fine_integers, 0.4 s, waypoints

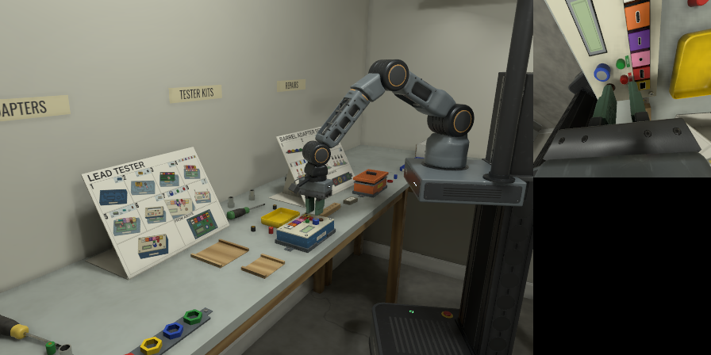R 515 253 83, 0 0 -100, 89 -46 0, 22. Base. Camera 479 1469 540, 15 -95 -28, -99 -16 -1
51483,25284,8250,-26845,-16288,-1,2222,0,0,0

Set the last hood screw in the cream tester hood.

49688,13193,6946,-26774,-16401,5,2254,-6,0,3
